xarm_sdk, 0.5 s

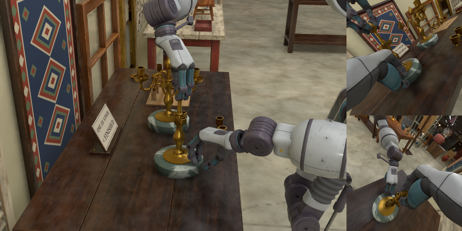R 506 219 258, 0 -2 -100, -50 87 -2, 20, tips 21 36 153, 30 77 155, 6 77 154. L 429 260 47, 35 -18 -92, -81 45 -39, 14, tips 21 -41 153, 30 -76 155, 6 -76 154. Camera 371 1400 741, 12 -90 -43, -99 -14 1
right.set_servo_cartesian([506.2, 218.7, 258.5, -178.9, -0.3, -150.3])
right.set_gripper_position(143)
right.move_thumb(20.7, 36.4, 152.9)
right.move_index(30.3, 76.7, 154.8)
right.move_middle(5.7, 76.9, 153.7)
left.set_servo_cartesian([428.8, 260.4, 47.5, -157.1, 0.6, -118.7])
left.set_gripper_position(101)
left.move_thumb(21.3, -41.0, 153.3)
left.move_index(30.0, -75.6, 154.7)
left.move_middle(5.6, -75.6, 154.4)

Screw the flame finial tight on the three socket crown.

right.set_servo_cartesian([507.5, 219.7, 257.2, -179.5, -0.1, -188.2])
right.set_gripper_position(36)
right.move_thumb(23.5, 56.3, 147.1)
right.move_index(29.5, 61.8, 149.7)
right.move_middle(6.6, 70.4, 151.0)
left.set_servo_cartesian([427.7, 260.6, 36.5, -158.4, 0.0, -118.8])
left.set_gripper_position(94)
left.move_thumb(21.3, -40.8, 153.1)
left.move_middle(6.6, -72.6, 155.4)
